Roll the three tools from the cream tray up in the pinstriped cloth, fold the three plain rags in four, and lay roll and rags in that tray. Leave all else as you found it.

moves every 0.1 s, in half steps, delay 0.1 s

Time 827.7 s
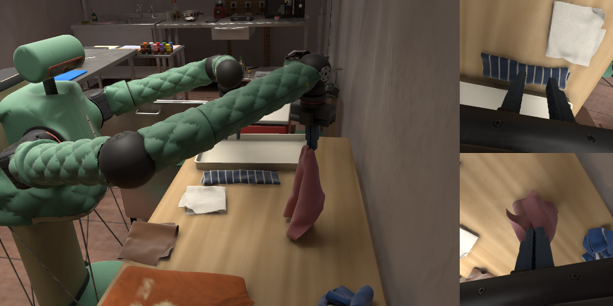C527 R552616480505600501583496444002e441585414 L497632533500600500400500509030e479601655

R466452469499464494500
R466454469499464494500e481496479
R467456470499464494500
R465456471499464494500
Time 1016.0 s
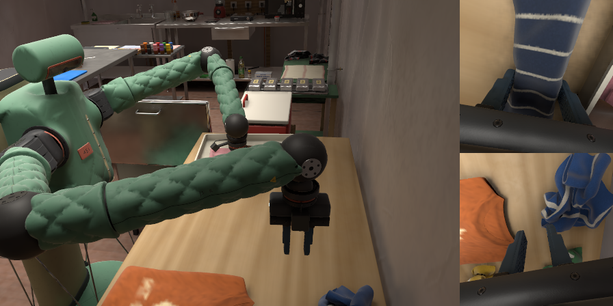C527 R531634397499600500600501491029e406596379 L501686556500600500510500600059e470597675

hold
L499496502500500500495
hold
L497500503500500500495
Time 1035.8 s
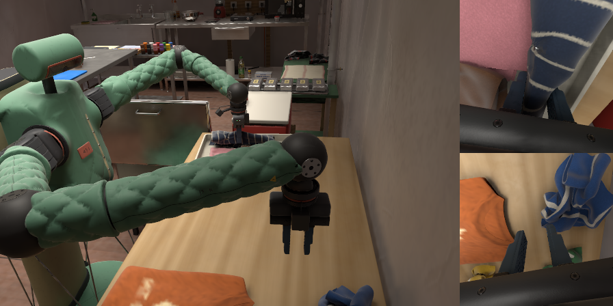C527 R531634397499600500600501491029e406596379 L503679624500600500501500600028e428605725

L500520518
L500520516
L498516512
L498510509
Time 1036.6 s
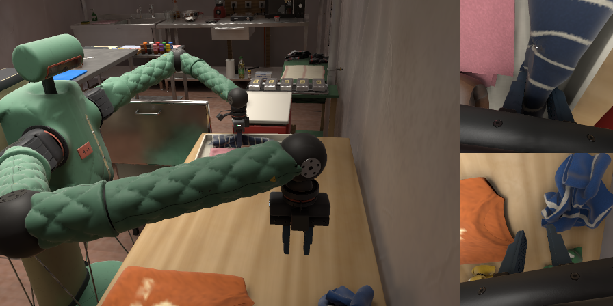C527 R531634397499600500600501491029e406596379 L504684629500600500500500600028e426608727

hold
hold
hold
hold
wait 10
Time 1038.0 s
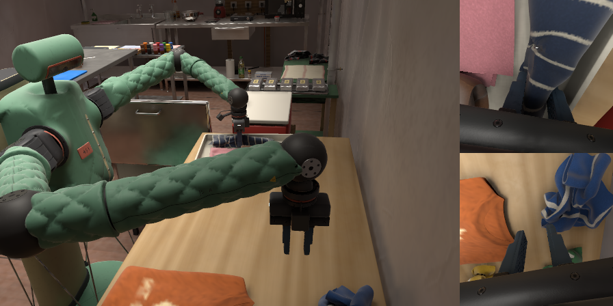C527 R531634397499600500600501491029e406596379 L504685629500600500500500600028e426608727

hold
hold
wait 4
L499496502
hold
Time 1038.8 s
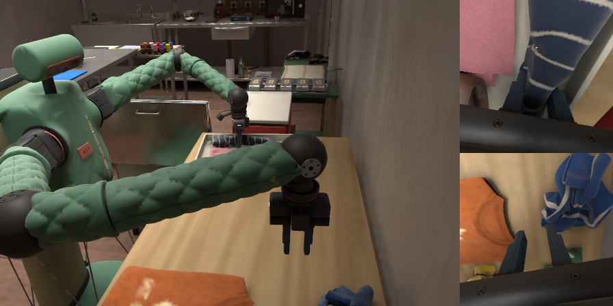C527 R531634397499600500600501491029e406596379 L504684629500600500500500600028e426608727

hold
L497498500
L497498500498500499510
L499500502500500500506
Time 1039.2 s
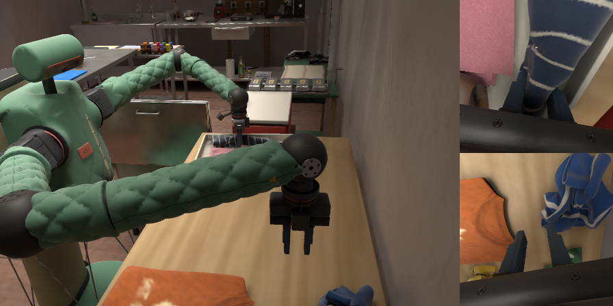C527 R531634397499600500600501491029e406596379 L504684629500600499500501600030e426608727

L499500502
hold
hold
hold
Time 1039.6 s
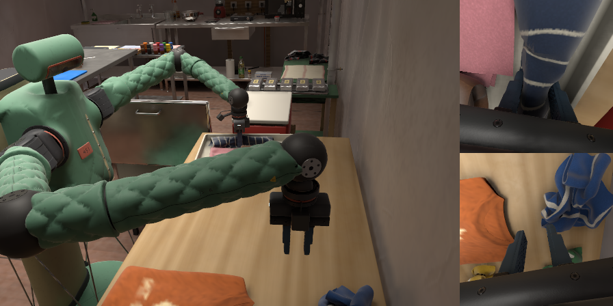C527 R531634397499600500600501491029e406596379 L504685629500600500500500600034e426608727

L497498500500500500507
hold
L499498502500500500507
L499496502
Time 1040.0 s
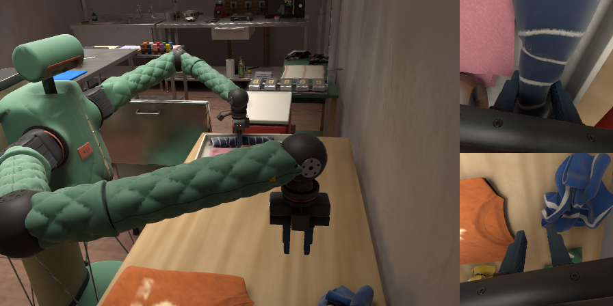C527 R531634397499600500600501491029e406596379 L504685629500600500500500600048e426608727

L499496502500500500507
L499496502
L499496502500500500508
hold
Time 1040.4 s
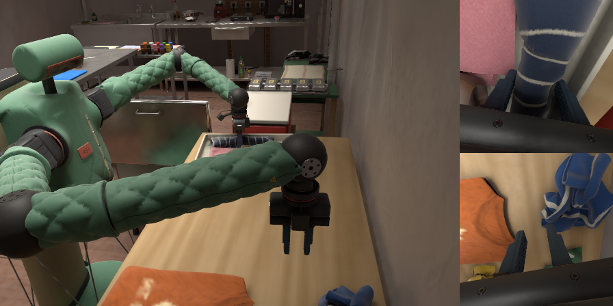C527 R531634397499600500600501491029e406596379 L504685629499600500500500600062e426608727

L497496500
L497494500
hold
L499496502
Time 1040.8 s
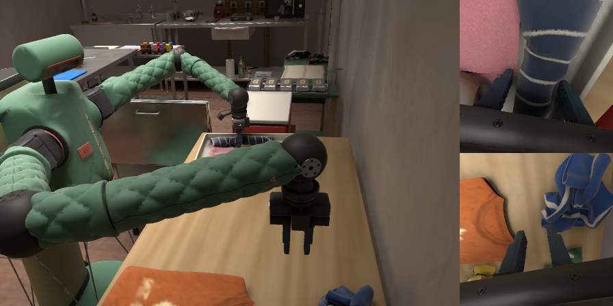C527 R531634397499600500600501491029e406596379 L504684629499600500500500600063e426607727

hold
hold
hold
hold
hold
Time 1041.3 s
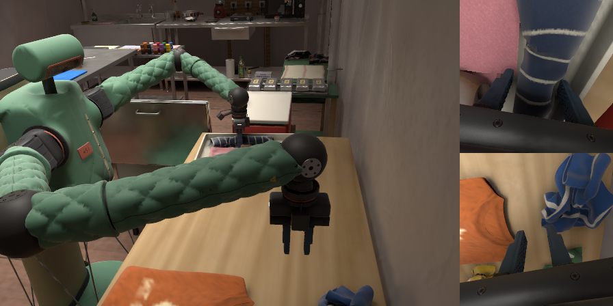C527 R531634397499600500600501491029e406596379 L504684629499600500500500600063e426607727

hold
L499492502
L497486503
L496474502
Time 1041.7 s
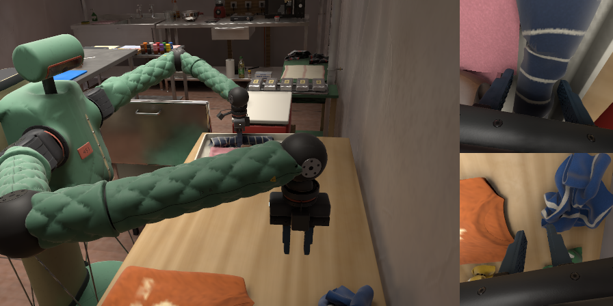C527 R531634397499600500600501491029e406596379 L504683629500600500500500600063e426607727

L496464502
L497454500498500499500
L499448502
L499446502e508482491
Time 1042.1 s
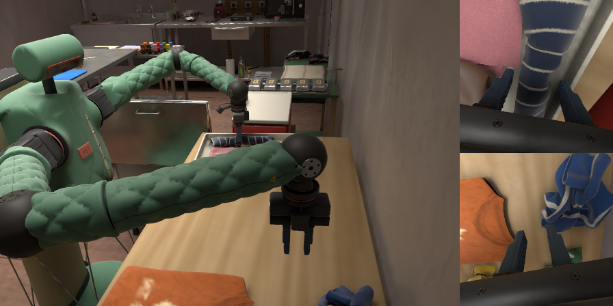C527 R531634397499600500600501491029e406596379 L503675629500600499500501600063e425606728

L498448499e509476489
L501448493
L501450490
L500452487
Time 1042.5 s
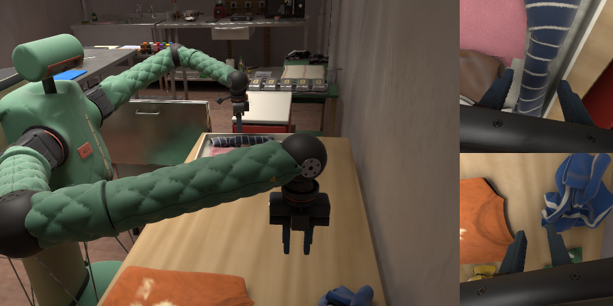C527 R531634397499600500600501491029e406596379 L504663628500600499500501600063e424601727

L502460488
L501472490
L499482494
hold
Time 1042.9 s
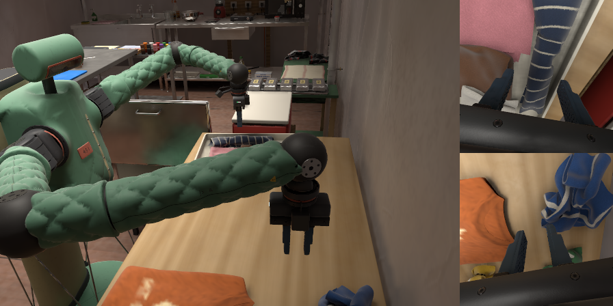C527 R531634397499600500600501491029e406596379 L504657625500600499500501600063e425599726

L499496502
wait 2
R499496502500500500504 L499490502501500498503
R499496502500500500520 L502478501501500498511
L505462497e514484486
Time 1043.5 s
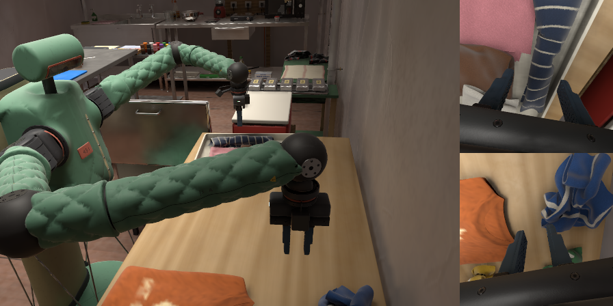C527 R531634397499600500600501491031e406596379 L504656625500600500500500600063e426598725

R496496502498500499520 L507448495500500500515e515476482
L509434495e517472480
R497496500500500500520 L512424495500500500512e519470477
R499496502 L512422492e520470475
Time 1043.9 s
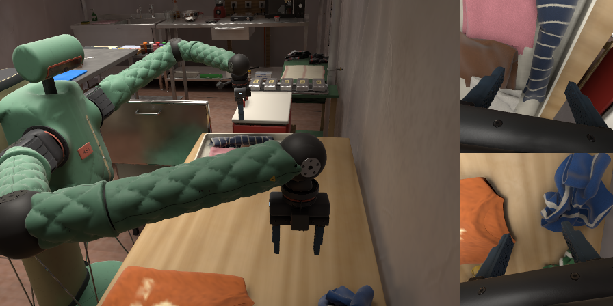C527 R531634397500600500600500491080e406596379 L507644624501600500500500600096e427592723

R499498502500500500516 L511426493500500500509e520472475
L511430496e519474477
R497496503500500500505 L508440496500500500503e518476478
L504458498
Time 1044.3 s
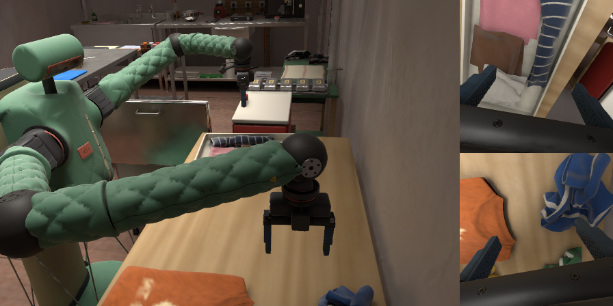C527 R531634397500600500600500491110e406596379 L510628623500600500500500600110e428586719

L503474500
L502488501
hold
hold
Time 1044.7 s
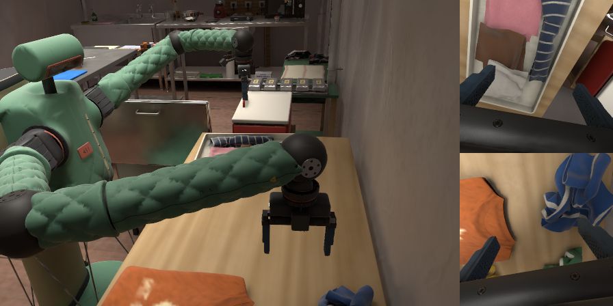C527 R531634397499600500600501491110e406596379 L511624622500600500500500600110e429585718

hold
hold
hold
R497494500
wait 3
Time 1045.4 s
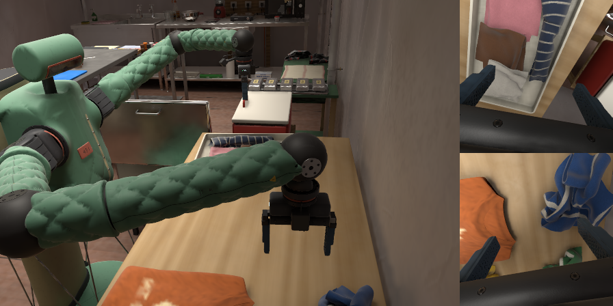C527 R531634397499600500600501491110e406596379 L511624622500600500500500600110e429585718

hold
hold
hold
hold
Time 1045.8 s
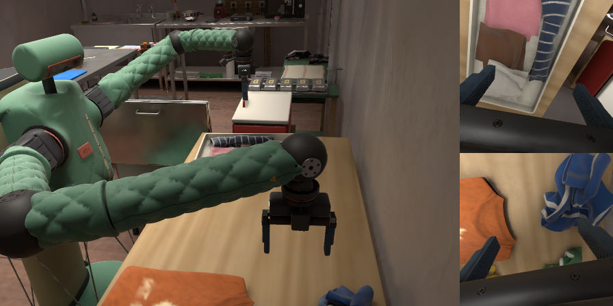C527 R531634397499600500600501491110e406596379 L511624622500600500500500600110e429585718

hold
hold
hold
hold
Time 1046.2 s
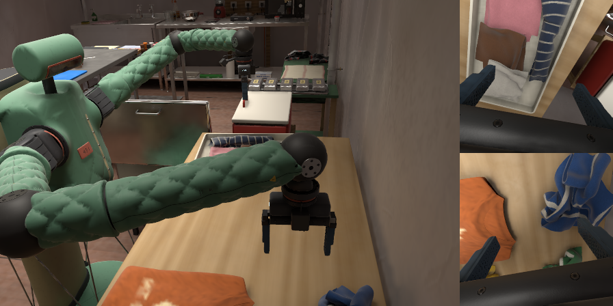C527 R531634397499600500600501491110e406596379 L511624622500600500500500600110e429585718

done
